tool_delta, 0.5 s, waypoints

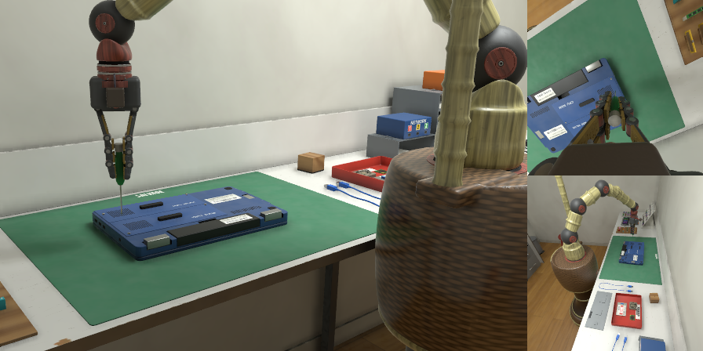R -279 286 1058, 0 100 0, -97 0 -24, 13. Base. Camera 448, 1 27 96, 100 -2 0

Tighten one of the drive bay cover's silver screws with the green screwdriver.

R417531505499501396488 B500500500
